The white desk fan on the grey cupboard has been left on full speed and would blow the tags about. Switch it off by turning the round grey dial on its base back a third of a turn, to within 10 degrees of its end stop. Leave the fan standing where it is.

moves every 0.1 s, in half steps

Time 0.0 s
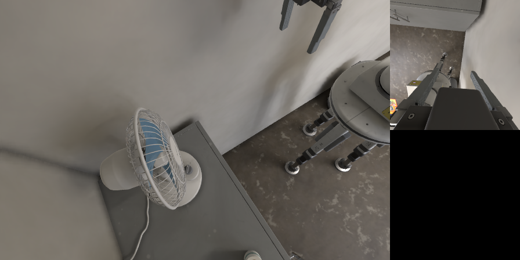C565 R541597341500600500450500587080e626537344

hold
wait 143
R486508490497506502470
R468518479493512505500
R451528466490518507500
R440536457490524510500
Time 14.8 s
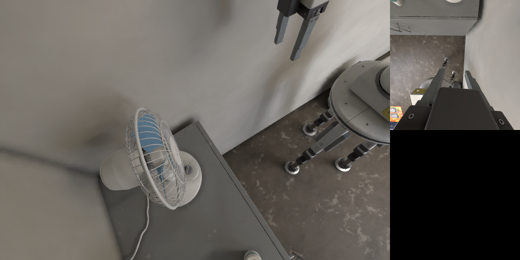C565 R533601336496600495459503591050e622537343

R433546447489528513500
R430554439488532514500
R432558435488532514500
R435560433492532513500
R441564431495534513500
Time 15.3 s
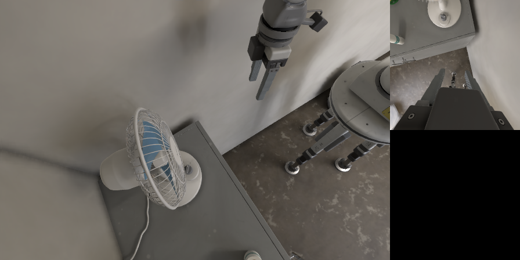C565 R517614322484598490483508598050e611540341

R446566431496534515500
R450566433499534516500
R451568432500534514500
R454570432503532515500
R455570434504532517500
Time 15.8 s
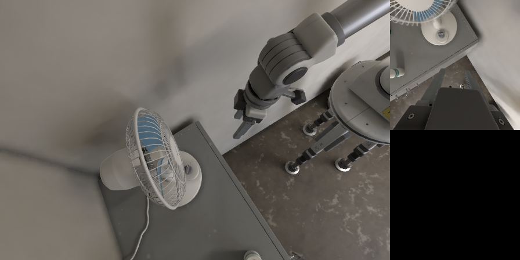C565 R504632304470595497512507599050e600545332

R459570436507534517500
R462568439509534516500
R464564442510532517500
R465564447511530519500
R469558453514530520500
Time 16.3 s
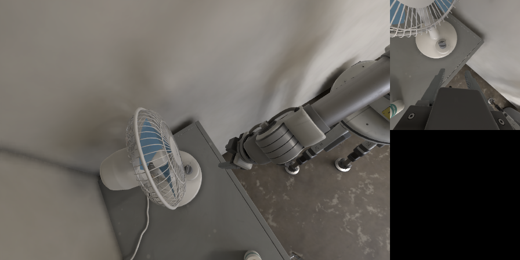C565 R493651287457588517542503591050e591556311

R468554459517528520500
R470548465518528522500
R469544470518526522500
R469538478518524522500
R468534483519522523500
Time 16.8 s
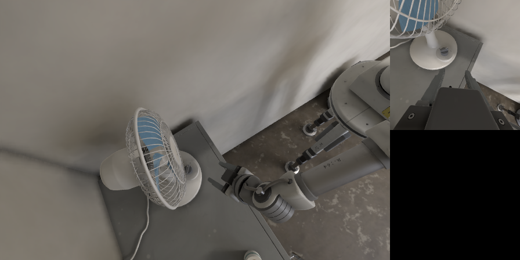C565 R485662279448575542562498579050e587576288

R469528490520522525500
R469524495520520525500
R471516501518518522500
R475510503516514518500
R481506504513510515500
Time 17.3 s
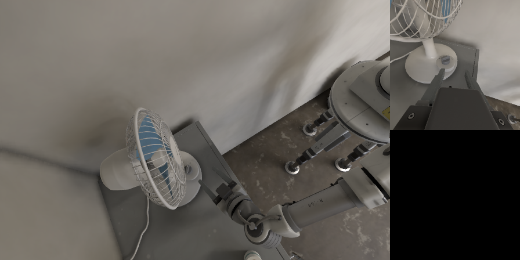C565 R477667278444556561574499567050e583598277

R485504503510506510500
R492500503505502507500
hold
hold
hold
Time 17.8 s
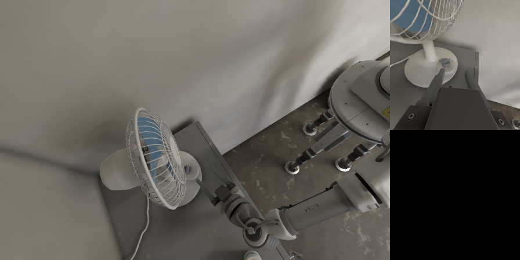C565 R476667279443552564575500566050e582603276

hold
hold
hold
hold
hold
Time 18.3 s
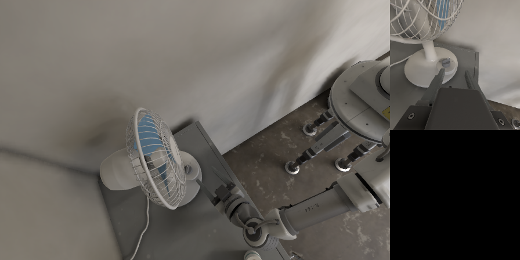C565 R476667279443552564575500566050e583603276

hold
hold
hold
hold
hold
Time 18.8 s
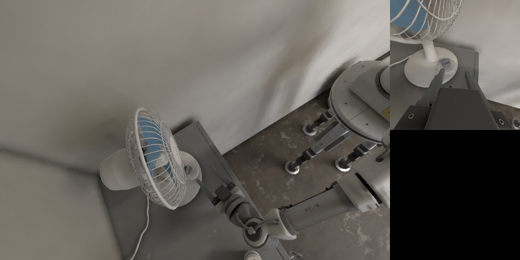C565 R476667279443552564575500566050e582603276

hold
hold
hold
hold
hold
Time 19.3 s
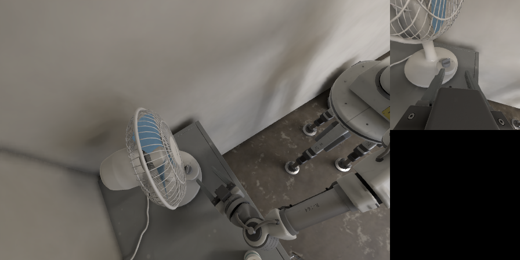C565 R476667279443552564575500566050e582603276

hold
hold
hold
hold
hold
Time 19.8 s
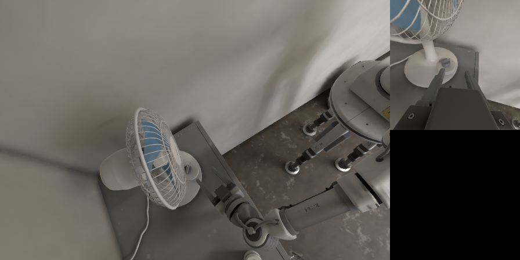C565 R476667279443552564575500566050e582603276

hold
hold
hold
hold
hold
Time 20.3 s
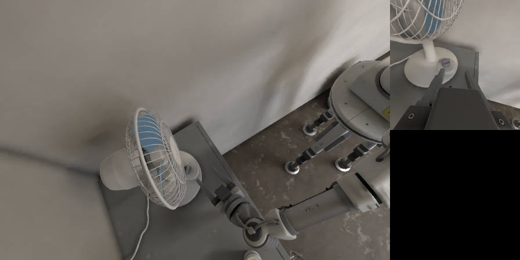C565 R476667279443552564575500566050e582603276

hold
hold
hold
hold
hold
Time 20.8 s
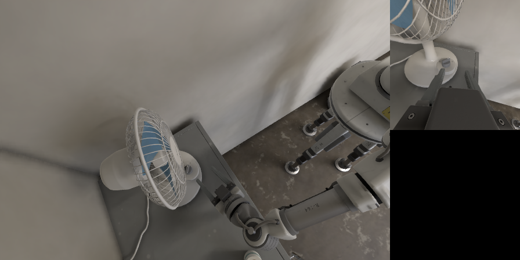C565 R476667279443552564575500566050e582603276

hold
hold
hold
hold
hold
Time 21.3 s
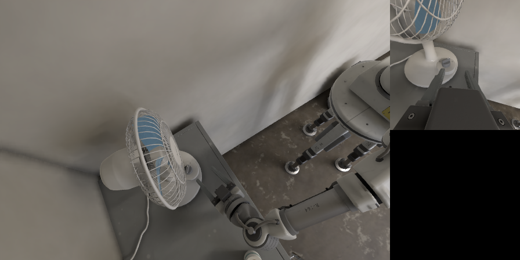C565 R476667279443552564575500566050e582603276

hold
hold
hold
hold
hold
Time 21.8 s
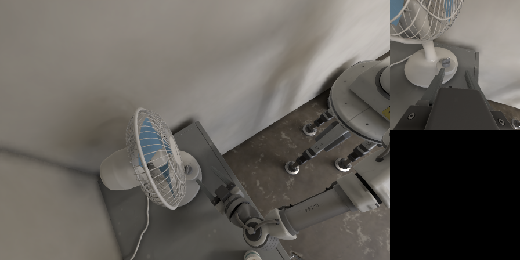C565 R476667279443552564575500566050e582603276

hold
R484506502
R465512506
R452520512
R450520516
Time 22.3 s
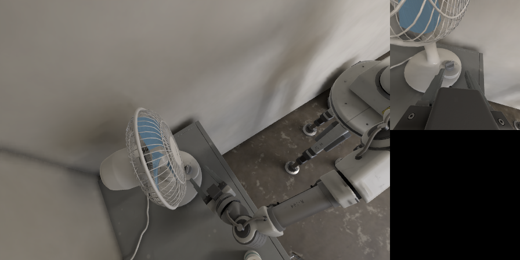C565 R469670281443552564575500566050e577609278

R452522519
R458522520
R467520519
R476516517
R483512514
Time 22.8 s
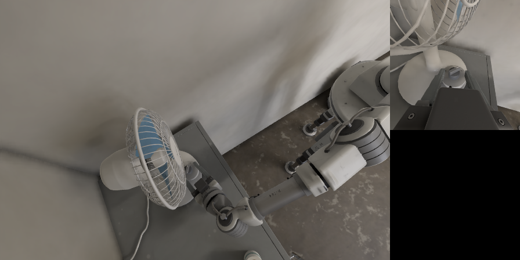C565 R460675286443552564575500566050e569621285

R490508510
hold
R498500501
R500500500500500500460
R500500500500500500460
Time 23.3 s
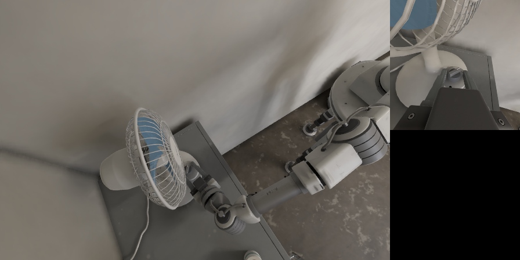C565 R459676286443552564575500566033e568622286

R500500500500500500460
hold
hold
hold
hold
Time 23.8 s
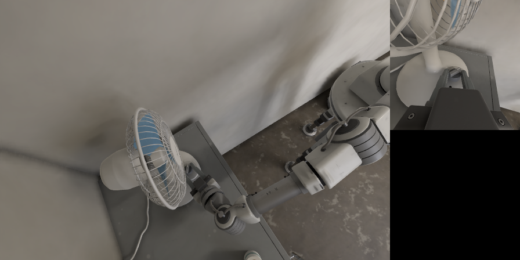C565 R459676286443552564575500566031e568622286

hold
hold
R501500502502492499500
R498500501500484500500
R498500501500476500500
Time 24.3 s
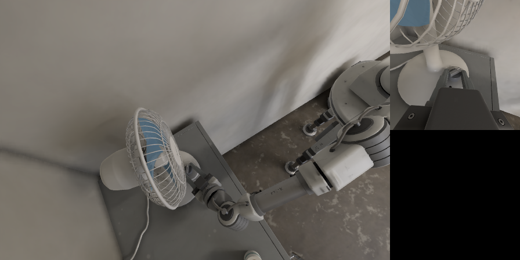C565 R459676286438552559569500572031e570617284

R498500501499470498500
R498500501499464498500
R498500501500462497500
R500500500500462497500
R500500500500462497500
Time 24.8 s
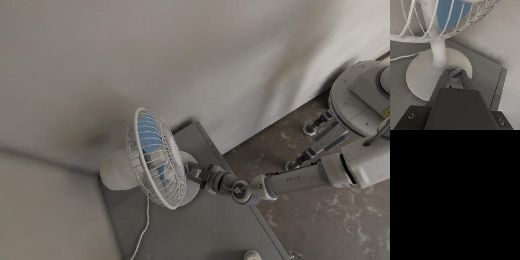C565 R459676286423553535541501591031e580601279

R500500500502462499500
R500500500502464499500
R500500500500464497500
R500500500500462497500
R500500500502462499500
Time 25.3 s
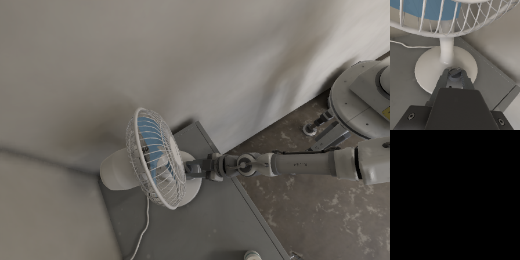C565 R459676285416554506507501600031e586600274

R500500500502462499500e513546476
R500500500502462499500
R500500500502462499500
R500500500502464499500e478518511
R500500500502464499500
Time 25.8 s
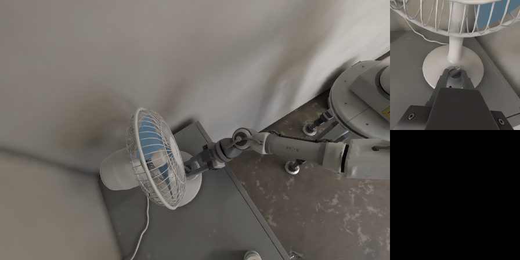C565 R459676285420555477473501596031e585609272

R500500500502462499500
R500500500502460499500e459512529
R500500500502460499500
R500500500502462499500
R500500500502462499500
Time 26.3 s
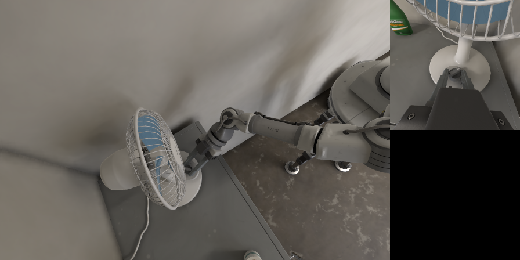C565 R459676284434556451441500581031e575611280

R500500500502462499500
R502500499502462499500
R502500499502460499500e456520548
R502500499502460499500
R502500499502460499500
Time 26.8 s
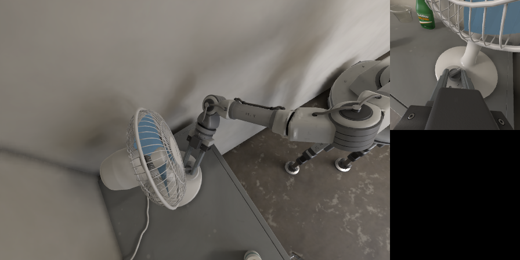C565 R459676284455558432417500555031e564614292

R500500500503466500500
R500500500503470500500
R500500500503478500500
R500500500500484500500
R500500500500492500500
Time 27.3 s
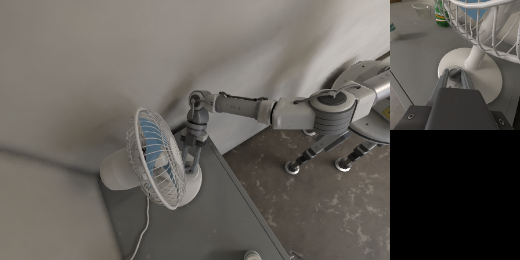C565 R460676284471559424407500536031e556618303

hold
hold
hold
hold
hold
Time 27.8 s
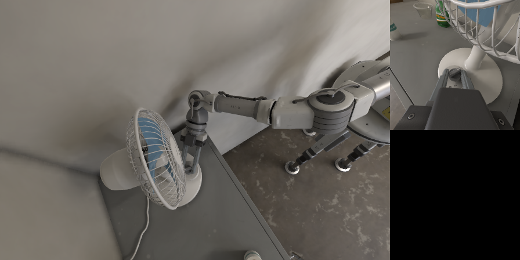C565 R460676284471559424407500536031e556618304

hold
hold
hold
hold
hold
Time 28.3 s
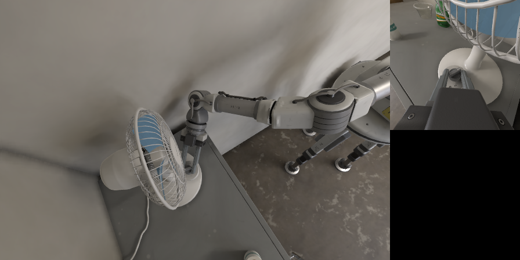C565 R460676284471559424407500536031e556618304

hold
hold
hold
hold
hold
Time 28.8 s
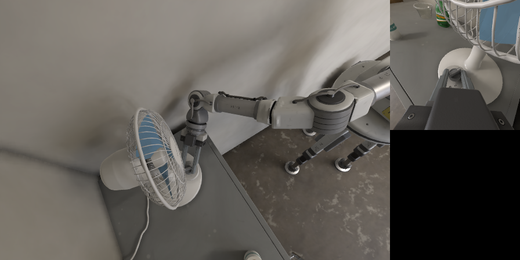C565 R460676284471559424407500536031e556618304

hold
hold
hold
hold
hold
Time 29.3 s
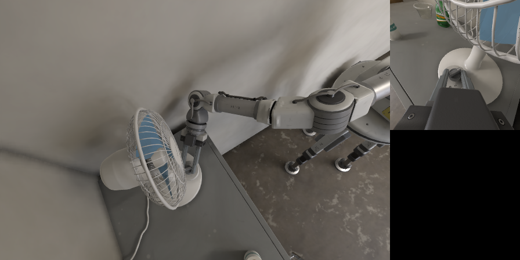C565 R460676284471559424407500536031e556618304

hold
hold
hold
hold
hold
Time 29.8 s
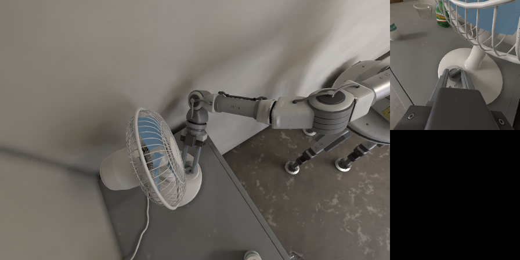C565 R460676284471559424407500536031e556618304

hold
hold
hold
hold
hold
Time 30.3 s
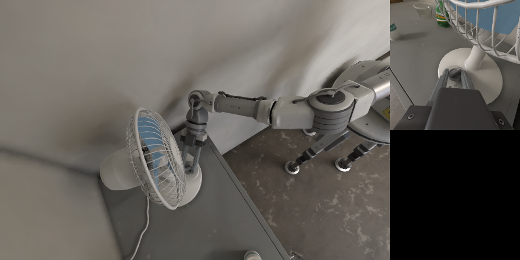C565 R460676284471559424407500536031e556618304

hold
hold
hold
hold
R500500500500500500519
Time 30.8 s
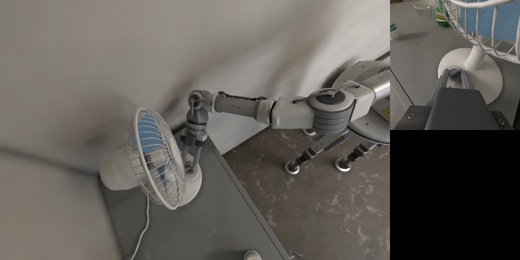C565 R460676284471559424407500536031e556618304

hold
hold
hold
R501496502500502500500
R506488515500506500500
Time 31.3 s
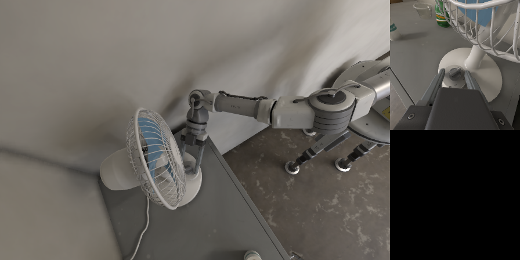C565 R460675285471559425407500537050e556618304

R514476530500512500500
R521468544500520500500
R529460548498524501530
R539454551498526501500
R542454549500526500500e541452458
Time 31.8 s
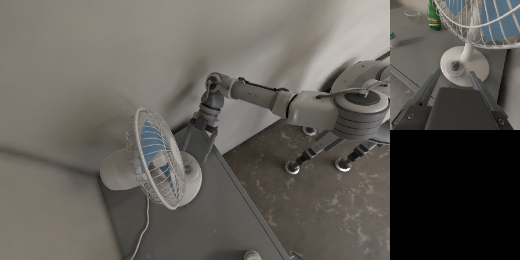C565 R466667295458558430415500552071e563607296

R542460541500524500500e539460462
R535470532500518500500e534468471
R528476522500514500500
R519484513
R511492505500504500500
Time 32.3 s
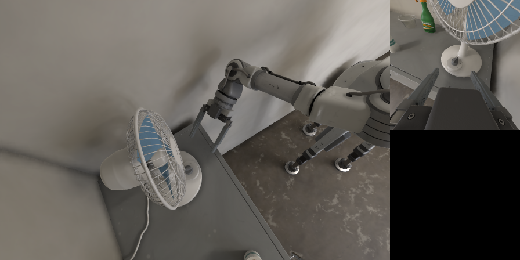C565 R475659303447557438424500565080e571598289

hold
R500500500
hold
hold
hold
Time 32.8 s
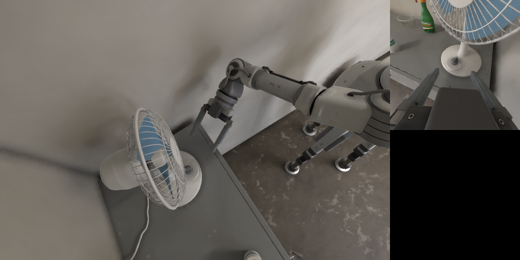C565 R475659303446557438424500565080e571598289

hold
hold
hold
hold
hold
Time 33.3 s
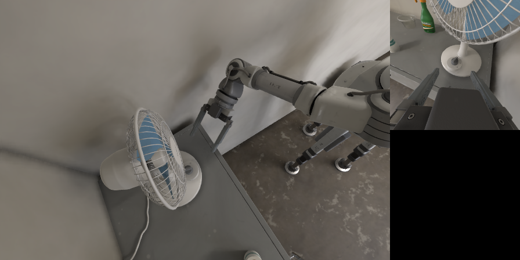C565 R475659303446557438424500565080e571598289

done
